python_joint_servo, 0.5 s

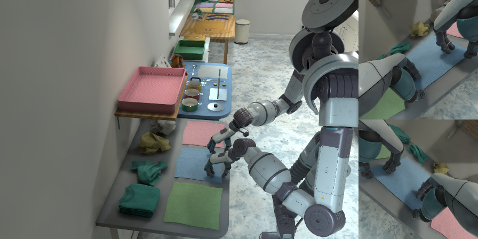R joints 11 30 -39 127 -2 -75 39, 445 -67 770, 0 -1 -100, 98 18 0, 37, tips 21 29 153, 30 87 155, 6 87 155. L joints 12 35 -39 127 0 -73 43, 445 102 768, 0 1 -100, -99 16 0, 38, tips 21 -29 153, 30 -87 154, 6 -87 154. Torso joints 535. Base. Camera 456 1285 1892, 13 -82 -56, -99 -15 -1
right.servo_j([0.200, 0.520, -0.683, 2.210, -0.035, -1.301, 0.682])
right.gripper.move(0.037)
right.move_thumb(0.021, 0.029, 0.153)
right.move_index(0.030, 0.087, 0.155)
right.move_middle(0.006, 0.087, 0.155)
left.servo_j([0.204, 0.614, -0.681, 2.222, 0.003, -1.271, 0.744])
left.gripper.move(0.038)
left.move_thumb(0.021, -0.029, 0.153)
left.move_index(0.030, -0.087, 0.154)
left.move_middle(0.006, -0.087, 0.154)
torso.move(0.535)
base.move(0.000, 0.000, 0.000)

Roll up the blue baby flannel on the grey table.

right.servo_j([0.197, 0.519, -0.683, 2.204, -0.038, -1.294, 0.683])
right.gripper.move(0.038)
right.move_middle(0.006, 0.087, 0.154)
left.servo_j([0.202, 0.614, -0.682, 2.218, 0.001, -1.266, 0.745])
